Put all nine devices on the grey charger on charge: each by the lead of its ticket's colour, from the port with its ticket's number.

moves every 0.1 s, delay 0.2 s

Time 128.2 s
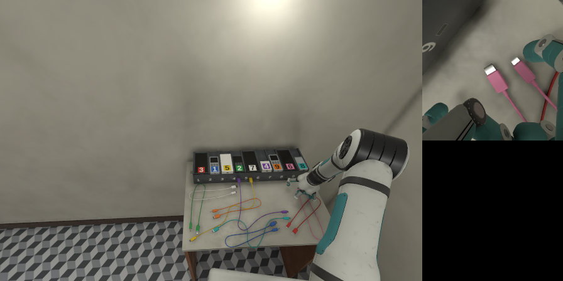C543 R611724391501596528485528405039t500528600i556482647m516522608r484522608l444481647e581581321

hold
hold
hold
hold
hold
hold
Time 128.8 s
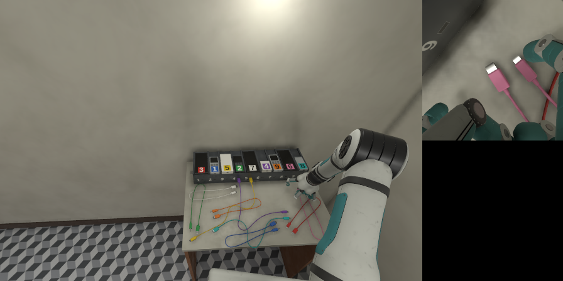C543 R611724391501596528485528405039t500528600i556482647m516522608r484522608l444481647e581580321

hold
Rt500500499
R501499499
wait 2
Rt500500501
hold
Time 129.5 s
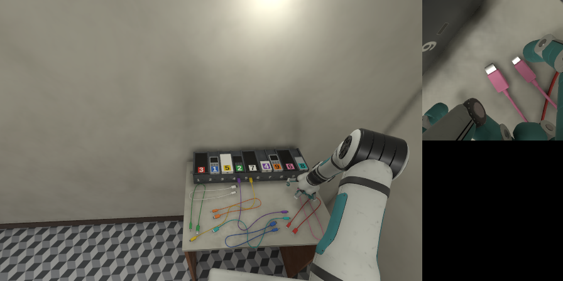C543 R611724391501596528485528405038t500528599i556482647m516522608r484522608l444481647e581581321

Ri495501500l505502500
Rt500500499i498500501l502501501
Rt500500499
Ri495502500l505502500
Rt500500501
Rt500500501
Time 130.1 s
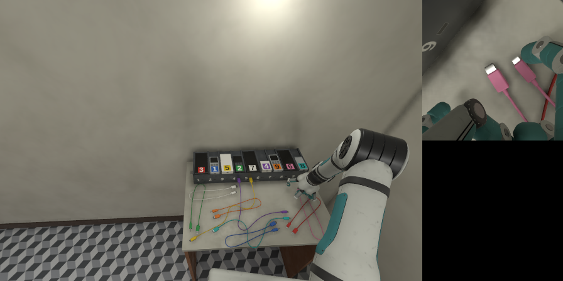C543 R611724391501596528485528405039t500528599i554482647m516522608r484522608l446482647e581581321

Rt500500501i495502499l505501499
Rt500500501i495502499l505501499
Rt500500499i495501499l505501499
Rt500500499i495501499l505502499
Ri495501499l505502499
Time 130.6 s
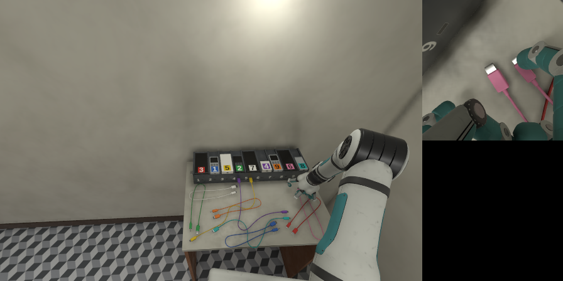C543 R611724391501596528485528405039t500528601i547485646m516522608r484522608l454485646e581581321

Ri495502499l505502499
Ri495502499l505502499
R500500499i493502498l507502498
R500506499i493502498l507502498
R500512499500499500500i493502498l507502498
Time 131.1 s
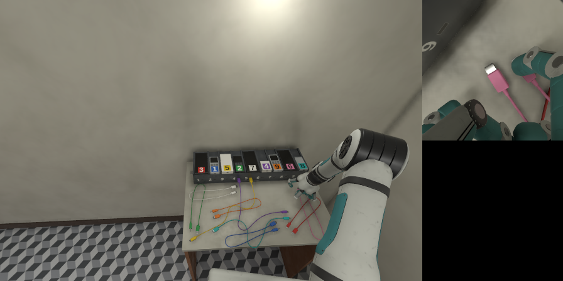C543 R611724391501596528485528405039t500528600i540487645m516522608r484522608l460487645e581581321

R500512500i493502498l507502498
R500509500i494502498l507502498
R500507499i494502498l506502497
R500507499i494503497l506502497
R500506499i494504497l506502497
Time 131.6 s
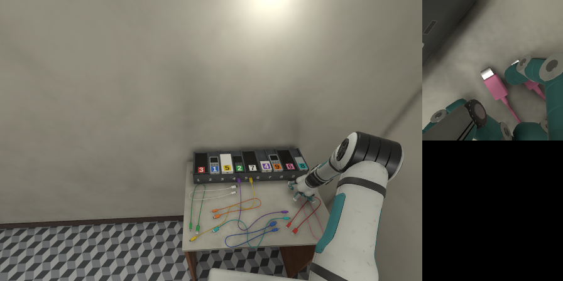C543 R611729391500596528486528405039t500528600i530490642m516522608r484522608l469490642e582585323

R500504499l506502497
R500502499i498503499l506502497
R500502499i499502499l506502497
Ri498502499l506502497
R500502499i499502499l506502496
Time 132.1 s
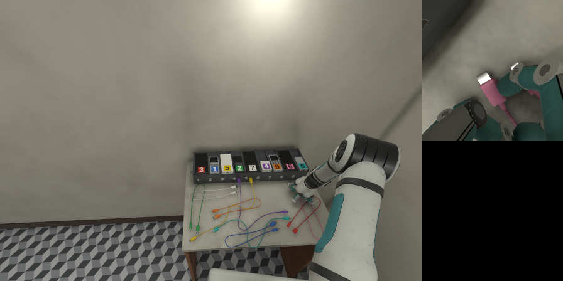C543 R612731391501596528486528405039t500528600i520493637m516522608r484522608l478493638e583586324

Ri498502499l506502496
Ri499502499l506502496
R499500498i499502499l505502496
Ri499502499l505502496
Ri498502498l505502496
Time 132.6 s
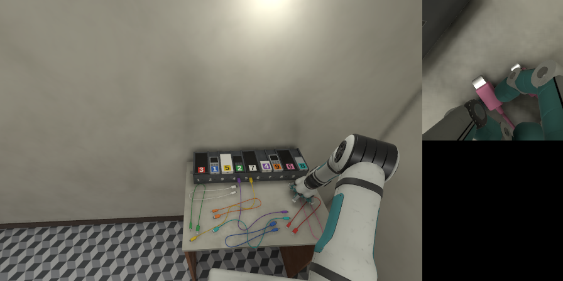C543 R612732391501596528486528405039t500528600i516495634m516522608r484522608l486495633e583587324

R500499499i497502498l514504487
R501497501
R501494505
R502492510i493499496l509502493
R503490515i496500497l498499503
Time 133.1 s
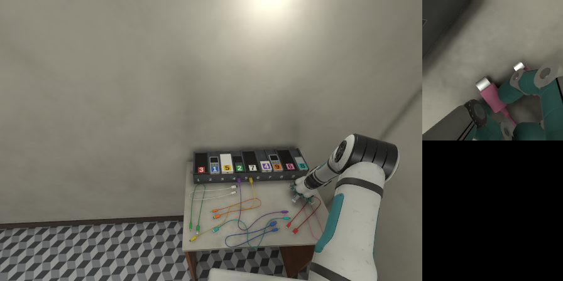C543 R612731392501596528486528405039t500528600i519498635m516522608r484522608l494499625e583587324

R503489517i499502499l495499506
R502490515i500503499l493499507
R501495507i500503498l494499506
Ri496501497l507502492
R500499499
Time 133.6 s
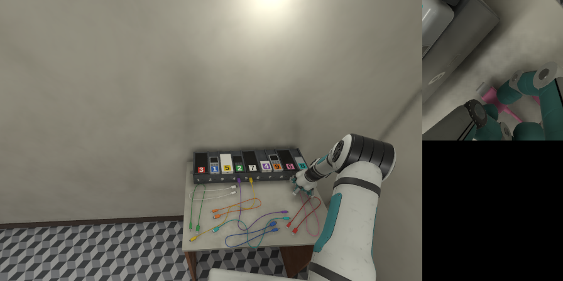C543 R613727400500596528486528405039t500528600i516499633m516522608r484522608l495499625e582588325

hold
Ri496498503l509502499
Rt500500501i517491510l486495513
Ri517491510l485495514
Ri519493509l485495514
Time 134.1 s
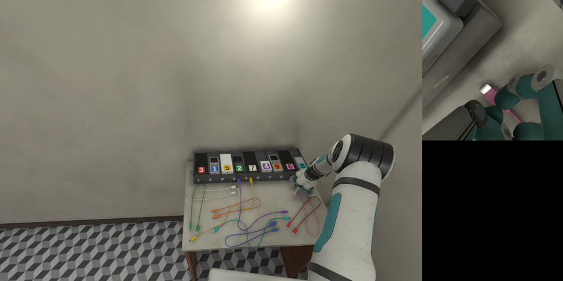C543 R613727400500596528486528405039t500528599i513499632m516522608r484522608l502501619e582588325

Ri520493507l483494511
Ri521493505l482494510
Ri521493504l481494509
Ri517494501l480494507
Rl479493506
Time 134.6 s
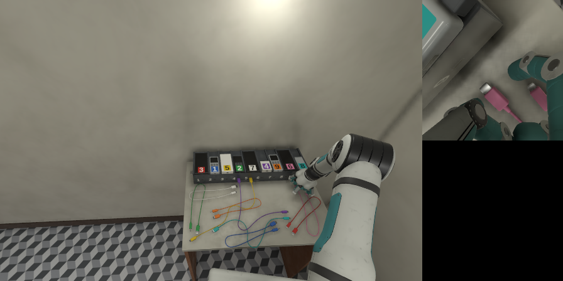C543 R613727400500596528486528405039t500528600i539487645m516522608r484522608l481494638e582588325

Rl480493504
Rl481494501
Ri501500500l487496500
hold
R500496498
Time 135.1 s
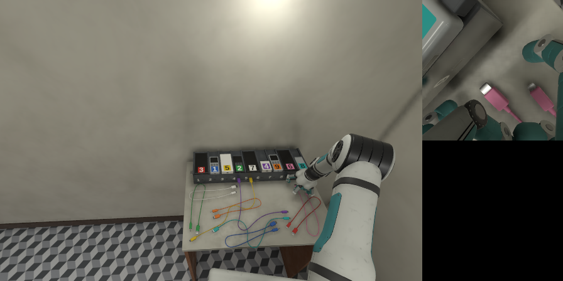C543 R613727400500596528486528405039t500528600i556482646m516522608r484522608l449484647e582588325

R500490495
R500482491
R500475487
R500477487
R500487493
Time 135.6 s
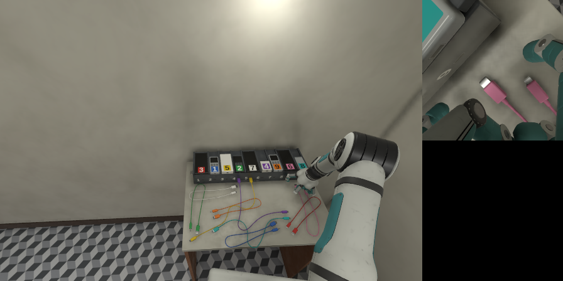C543 R613721397501596528486528405039t500528600i556482647m516522608r484522608l444482647e581581322

hold
hold
hold
R499502500500493499500
R498505502500486498500
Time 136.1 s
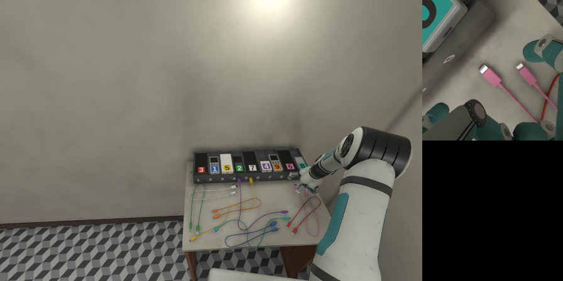C543 R613717395500596528486528405039t500528600i556482647m516522608r484522608l444482647e581578320

R499513503500484498500
R500518503500485498500
R499513500500491499500
hold
hold
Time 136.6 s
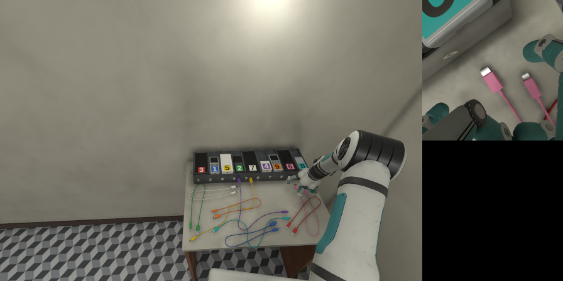C543 R613722396497596527508527404039t500528600i556482647m516522608r484522608l444482647e582583323

hold
Ri494502500l507502500
Ri497501501l503501501
hold
R500499499i493502499l507502499
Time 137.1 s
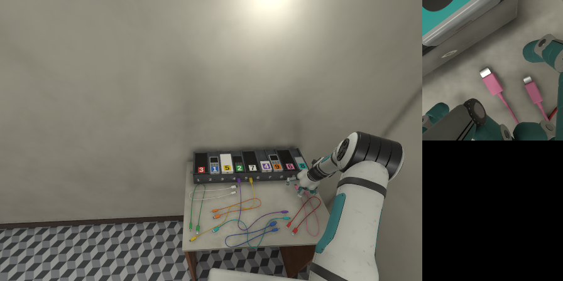C543 R612723396497596527510528404039t500528600i554482647m516522608r484522608l447483647e582584323

Ri493502499l507502499
Ri493502499l507502499
Ri493502499l507502499
Ri493502499l507502499
Ri493502499l507502499
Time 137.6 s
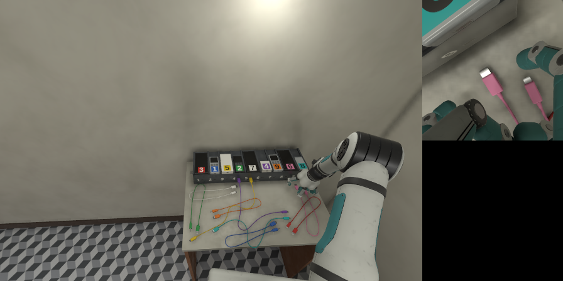C543 R612723396497596527510528404039t500528600i547485646m516522608r484522608l454485647e582584323

Rt500500501i493502499l507502498
Ri494502498l506502498
Rt500499500i494502498l506502498
R500501499t500500499i492503498l508503497
R500508499500501500500i492503497l508503497
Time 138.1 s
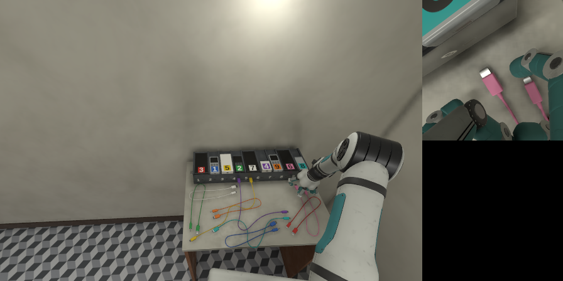C543 R612723396497596527510528404039t500528601i538487645m516522608r484522608l463488644e582584323

R500515499500502501500i492503497l508503497
R499514499500502502500i493503497l507502497
R500509500500502502500i493502497l507502497
R500507499500502501500i493502497l507502496
R499507499500502501500i493502496l507502496
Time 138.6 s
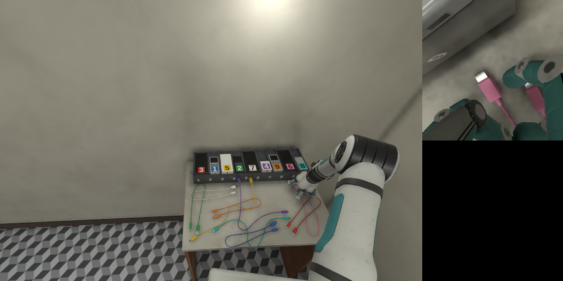C543 R612729396495596527507528404039t500528600i526492641m516522608r484522608l475492640e584589324

R499505499i493502496l507502496
R500503499i493502496l507502496
Ri494503496l507502496
Ri494504496l506502496
Ri494504495l506502495
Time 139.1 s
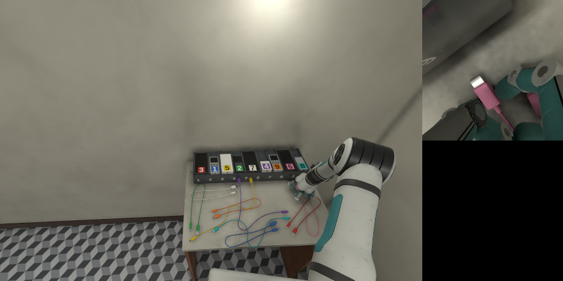C543 R612732396495596527505527404039t500528600i516494635m516522608r484522608l484495635e584591325

Rl506502495
hold
R500498499i494501496
R500496499
R500493499
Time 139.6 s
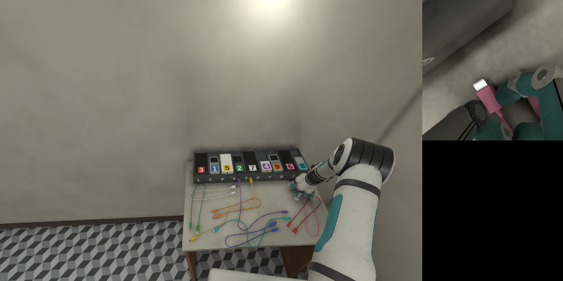C543 R612732396495596527505527404039t500528600i515498633m516522608r484522608l486497632e584591325

R499491499i494500496
R499489499
R500489499
R500491499
hold
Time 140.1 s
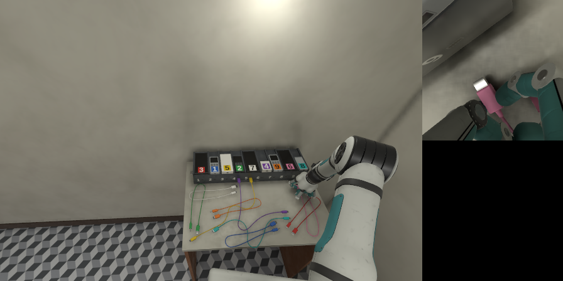C543 R612728396495596527505528404039t500528600i515498633m516522608r484522608l486497632e583588324

hold
hold
Rm495493503r505493503
hold
Rm503504508r497504508
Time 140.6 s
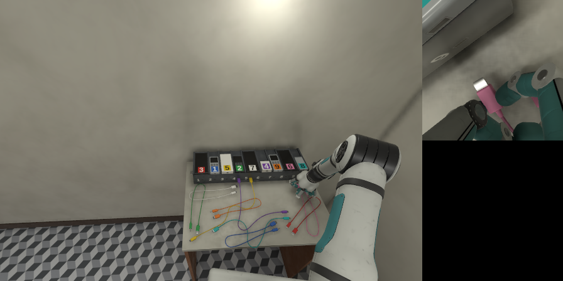C543 R612727396495596527505527404039t500528600i515498633m516522608r484522608l486497632e583587324

Rm507509509r493509509
Rm507510510r492510510
Rm505507508r495507508
Rm503504507r497505507
Rm503504506r497504506
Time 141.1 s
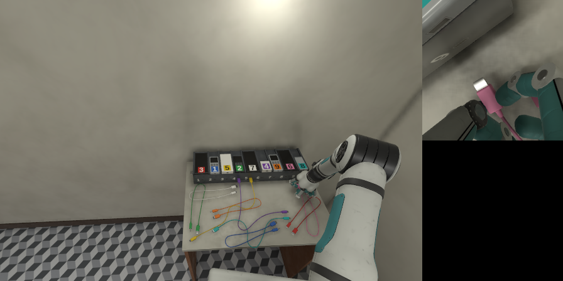C543 R612727396495596527505527404045t500528600i515498633m519526620r481526620l486497632e583587324

Rm503504506r497504506
hold
hold
R500497499m501502503r499502503
R500495499t500499499m501502503
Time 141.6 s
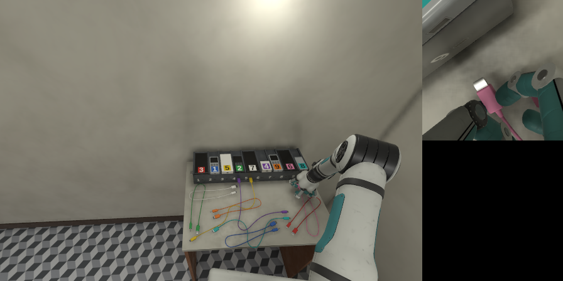C543 R612727396495596527505527404054t500528600i515498633m523531628r477531628l486497632e583587324

Rm501502503r499502503
Rm502502503r499502503
Rr498502503
Rt500501501m502502503
Rm497497502r502496502
Rm497497502r503497502
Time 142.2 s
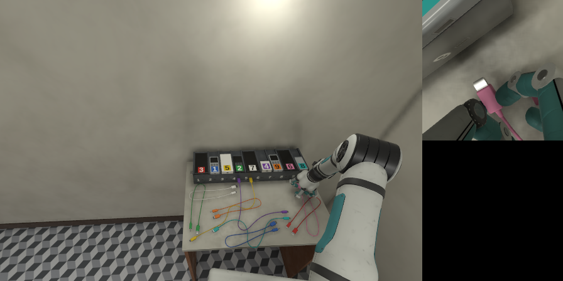C543 R612726396495596527505527404060t500527599i515498633m526535634r474535634l486497632e583586323

Rm497497502r503497502
Rm497496501r503496501
Rm497495500r503495500
Rm496494499r504494500
Rm496494499r504495499
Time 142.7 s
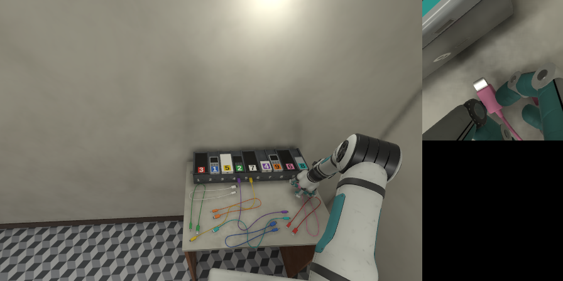C543 R612726396495596527505527404052t500528600i515498633m522530636r478530636l486497632e583586323

Rm496494499r504495499
Rm496494499r504494499
hold
hold
Rm497496501r503496501
